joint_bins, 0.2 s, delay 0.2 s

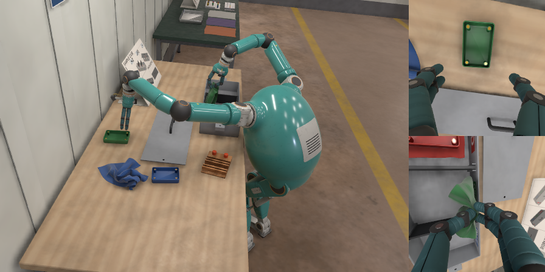R joints 150 49 -85 109 106 -73 51, 442 57 171, 25 23 -94, 69 63 34, 0, tips 0 -10 145, 12 3 146, -12 3 147. L joints 116 104 -77 70 -83 94 -49, 499 614 127, 9 10 -99, 74 -68 0, 114, tips 0 66 146, 12 -65 147, -12 -65 147. Torso joints 337. Base. Camera -741 1399 1087, 54 -61 -58, -70 -71 8

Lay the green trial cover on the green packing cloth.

125 128 126 132 121 133 131 0 128 128 128 128 128 128 128 128 128 119 120 125 109 131 118 115 232 128 128 128 128 128 128 128 128 128 128 128 128 128
